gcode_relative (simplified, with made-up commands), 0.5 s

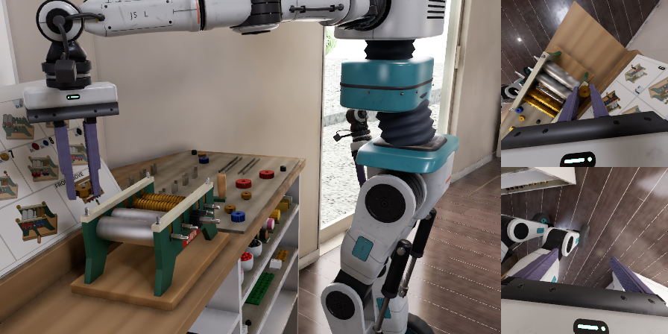R 164 -278 616, -30 14 -94, 4 -99 -16, 128. L 269 795 924, 0 0 -100, 47 88 0, 26. Base. Camera -351 1224 1175, 54 -79 -30, -83 -56 -2

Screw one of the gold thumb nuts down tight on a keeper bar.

T2 G91 G1 X1.1 Y-1.4 Z-21.7 A-0.2 B-0.5 C0.0 S0.4
